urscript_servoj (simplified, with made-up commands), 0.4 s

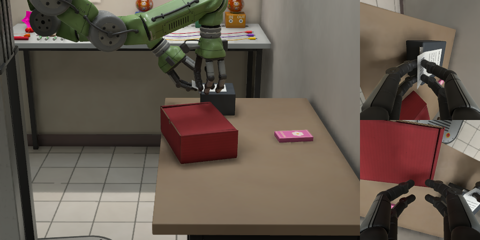R joints -15 2 38 68 126 140 34, 508 -81 139, 0 0 -100, -30 95 0, 21, tips 18 -18 147, 18 18 147, -18 18 146, -18 -18 147. L joints -14 -33 33 94 157 61 -6, 492 117 88, 67 -8 -74, 74 -8 67, 0, tips 19 8 147, 18 -6 147, -18 -6 147, -18 9 147. Torso joints 794. Base. Camera 265 -1606 625, 10 93 -36, 99 -10 0
right: servoj([-0.2688, 0.0353, 0.6692, 1.1931, 2.2006, 2.4378, 0.5979])
right: rq_move(213)
right: set_thumb([0.018, -0.018, 0.147])
right: set_index([0.018, 0.018, 0.147])
right: set_middle([-0.018, 0.018, 0.146])
right: set_ring([-0.018, -0.018, 0.147])
left: servoj([-0.2488, -0.5800, 0.5798, 1.6338, 2.7419, 1.0576, -0.1100])
left: rq_move(255)
left: set_thumb([0.019, 0.008, 0.147])
left: set_index([0.018, -0.006, 0.147])
left: set_middle([-0.018, -0.006, 0.147])
left: set_ring([-0.018, 0.009, 0.147])
set_torso([0.794])
set_base([0.000, 0.000, 0.0000])

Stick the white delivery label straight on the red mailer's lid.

right: servoj([-0.2691, 0.0317, 0.6715, 1.1964, 2.1994, 2.4390, 0.5972])
right: set_thumb([0.018, -0.019, 0.147])
right: set_ring([-0.018, -0.019, 0.147])
left: servoj([-0.2555, -0.6035, 0.5717, 1.6735, 2.7408, 0.9924, -0.0728])
left: set_thumb([0.019, -0.002, 0.142])
left: set_index([0.018, 0.007, 0.141])
left: set_middle([-0.018, 0.007, 0.141])
left: set_ring([-0.018, -0.005, 0.140])
set_base([0.000, 0.000, 0.0002])
